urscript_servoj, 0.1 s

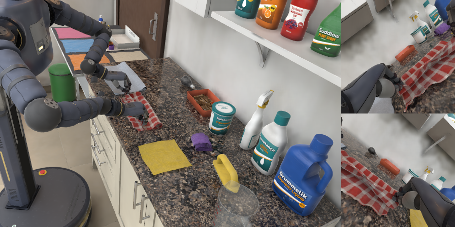R joints 69 45 -106 111 -13 -39 95, 546 -75 783, 39 24 -89, 77 45 46, 0, tips 14 51 123, 23 48 125, 4 52 127, -13 46 122, -27 49 110. L joints 53 43 -103 130 -17 -100 106, 446 156 781, 44 10 -89, -87 -19 -45, 0, tips 14 -46 124, 22 -54 127, 4 -49 124, -13 -47 122, -27 -49 109. Torso joints 814. Base. Camera 600 -1069 1509, 6 83 -56, 99 1 12
servoj([1.2019, 0.7919, -1.8494, 1.9346, -0.2260, -0.6760, 1.6499]) # right
rq_move(255) # right
set_thumb([0.014, 0.051, 0.123]) # right
set_index([0.023, 0.048, 0.125]) # right
set_middle([0.004, 0.052, 0.127]) # right
set_ring([-0.013, 0.046, 0.122]) # right
set_little([-0.027, 0.049, 0.110]) # right
servoj([0.9275, 0.7468, -1.7897, 2.2607, -0.2899, -1.7490, 1.8416]) # left
rq_move(255) # left
set_thumb([0.014, -0.046, 0.124]) # left
set_index([0.022, -0.054, 0.127]) # left
set_middle([0.004, -0.049, 0.124]) # left
set_ring([-0.013, -0.047, 0.122]) # left
set_little([-0.027, -0.049, 0.109]) # left
set_torso([0.814])
set_base([0.000, 0.000, 0.0000])

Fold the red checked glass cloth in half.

servoj([1.1756, 0.7943, -1.8428, 1.9300, -0.2535, -0.6749, 1.6584]) # right
set_thumb([0.020, 0.081, 0.106]) # right
set_index([0.018, 0.029, 0.115]) # right
set_middle([0.005, 0.036, 0.119]) # right
set_little([-0.028, 0.050, 0.110]) # right
servoj([0.9049, 0.7359, -1.8017, 2.2522, -0.3156, -1.7603, 1.8515]) # left
rq_move(254) # left
set_thumb([0.019, -0.078, 0.105]) # left
set_index([0.019, -0.029, 0.115]) # left
set_middle([0.005, -0.040, 0.120]) # left
set_ring([-0.013, -0.048, 0.122]) # left
